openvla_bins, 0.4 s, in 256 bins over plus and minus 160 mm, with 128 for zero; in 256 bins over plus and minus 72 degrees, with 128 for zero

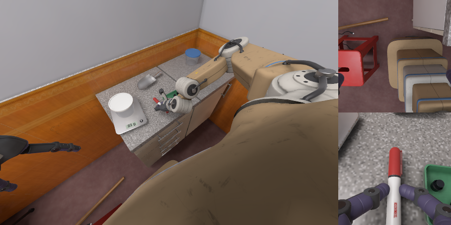R -49 -47 658, -42 -7 91, 77 -56 31, 10, tips 0 -14 144, 0 12 145. L -329 143 299, 0 57 82, 77 -52 36, 126, tips 0 75 146, 0 -74 147. Camera 551, 0 -56 -83

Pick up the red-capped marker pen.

117 122 98 106 119 161 0 128 128 128 128 128 128 128 128 128 128 128 128 255 128 128 128 128 128 128
